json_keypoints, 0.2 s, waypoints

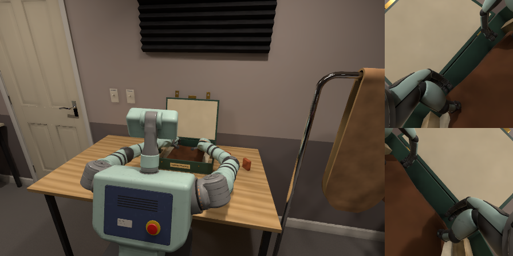R 814 -105 51, 45 6 -89, 88 12 45, 30, tips 13 18 104, 18 61 105, 3 61 105. L 816 76 53, 45 -8 -89, -88 15 -45, 30, tips 13 -18 105, 18 -61 105, 4 -61 105. Base. Camera -420 -245 703, 92 16 -37, 17 -98 1
{"right": {"points": [759.7, -111.8, 158.2, 791.6, -107.7, 39.9, 835.9, -101.7, 62.6], "thumb": [12.6, 18.1, 104.2], "index": [17.8, 60.8, 105.4], "middle": [3.4, 60.9, 105.1]}, "left": {"points": [762.8, 86.0, 159.5, 794.4, 80.3, 41.2, 838.4, 72.6, 63.9], "thumb": [12.8, -18.2, 104.9], "index": [17.7, -60.6, 105.1], "middle": [3.6, -61.1, 105.2]}, "base": [0.0, 0.0, 0.000]}

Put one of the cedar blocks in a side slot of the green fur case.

{"right": {"points": [758.1, -112.2, 169.5, 790.6, -107.5, 51.4, 834.7, -101.6, 74.4], "thumb": [12.5, 18.2, 104.2], "index": [17.8, 60.7, 105.4], "middle": [3.7, 60.9, 105.1]}, "left": {"points": [760.5, 86.6, 174.6, 792.7, 80.7, 56.4, 836.6, 72.8, 79.4], "thumb": [12.8, -17.9, 104.1], "index": [17.4, -61.1, 105.0], "middle": [3.6, -60.9, 105.2]}, "base": [0.4, -0.7, 0.001]}
